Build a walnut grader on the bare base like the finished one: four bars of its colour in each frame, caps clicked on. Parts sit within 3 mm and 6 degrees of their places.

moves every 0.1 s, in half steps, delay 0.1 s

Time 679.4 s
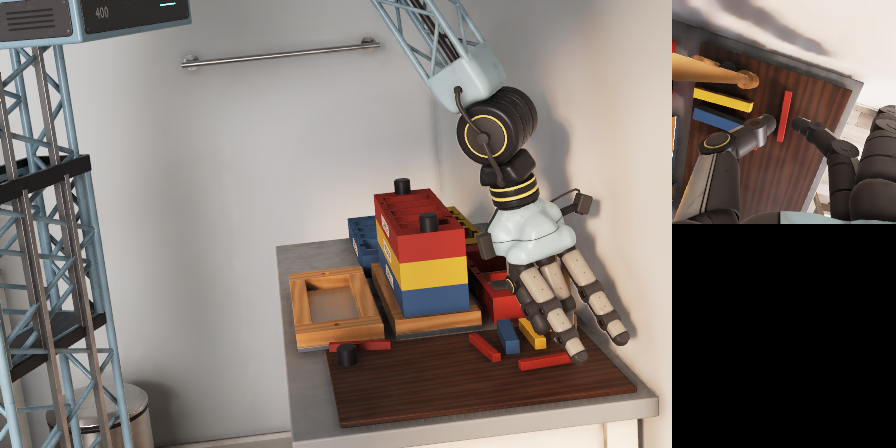C514 R557624573520598506533499405020t500477676i530622660m500520678r470625657e480461589

Rt500480507m500521506
Rt500460507m500545506
Rt500445501m500555500
Rt500451495i500503497m500548494
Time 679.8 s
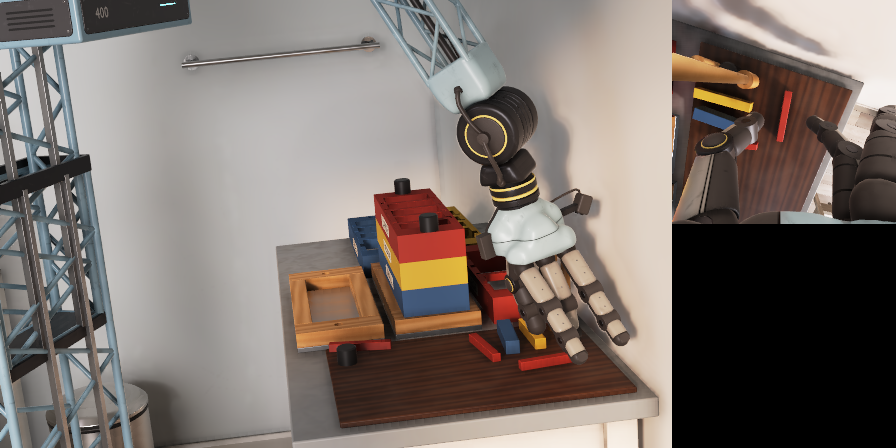C514 R557624573520598506533499405097t500442684i530622660m500562685r470625657e480461589

Rt500467493
Rt500481494
hold
Ri500503497
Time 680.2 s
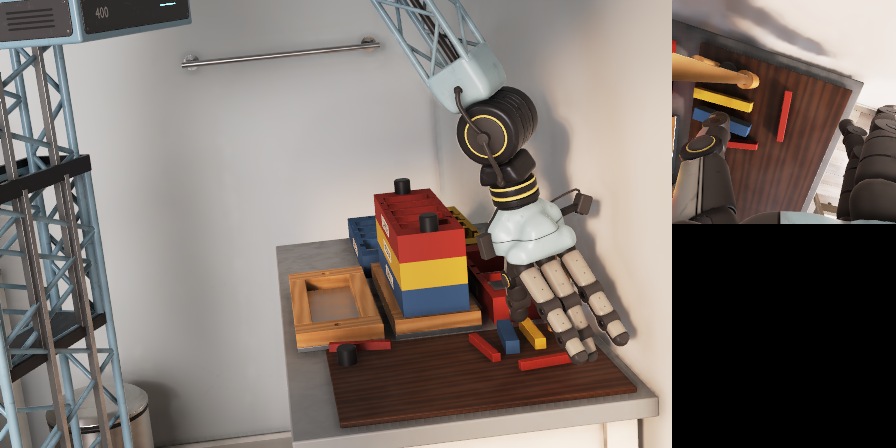C514 R557624573520598506533499405152t500409677i530621661m500590678r470625657e480461589

R500490500t500502499i500504496m500497500
R500474500t500506500m500493500
R490456503500492500500t500509500m500491500
R470444508498478501500t500510499m500490499e470444479
